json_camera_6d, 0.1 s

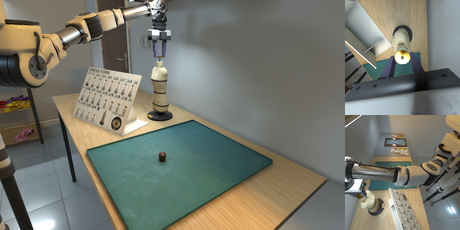R -68 -315 1042, -2 93 38, 82 -20 53, 39. Base. Camera 447, 2 -93 -37
{"arm": {"position": [-0.068, -0.315, 1.042], "rotation": [-0.567, -0.320, 0.759, 0.824, -0.197, 0.532], "gripper": 0.039}, "base": [0.000, 0.000, 0.000]}

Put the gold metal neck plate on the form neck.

{"arm": {"position": [-0.068, -0.307, 1.045], "rotation": [-0.567, -0.320, 0.759, 0.823, -0.197, 0.532], "gripper": 0.035}, "base": [0.000, 0.000, 0.000]}
